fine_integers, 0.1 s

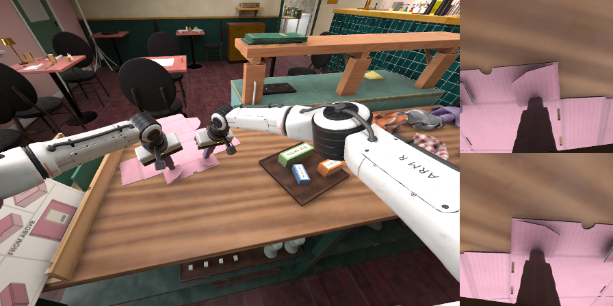R 694 -31 25, 39 25 -89, -29 95 14, 0. L 652 109 30, 36 -3 -93, -29 95 -14, 0. Base. Head -12 42. Camera 151 -18 517, 73 -16 -67, -21 -98 0
69384,-3089,2453,-3480,26717,2855,0,65184,10858,3044,-4469,27402,-1213,0,0,0,0,-2109,7343

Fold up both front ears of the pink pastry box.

69409,-3124,2270,-3486,26737,2843,0,65260,10742,2244,-4465,27396,-1236,48,-10,2,0,-2107,7341
